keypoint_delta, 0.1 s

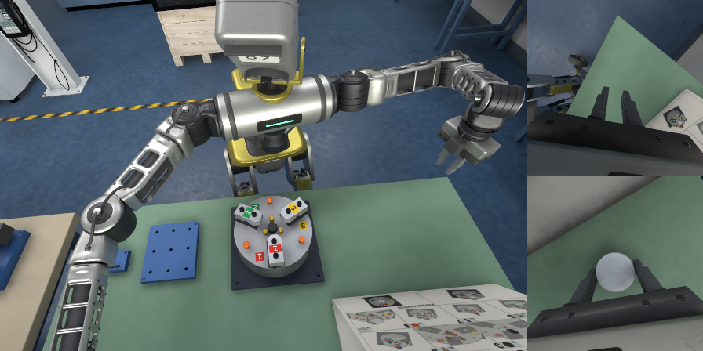R -366 719 -116, -8 91 -40, -98 0 19, 64. L 445 576 430, 0 100 0, 41 0 -91, 23. Base. Camera 757, -5 81 58, 100 6 0

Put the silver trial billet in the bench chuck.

R501491501490500502509500497 B500500500
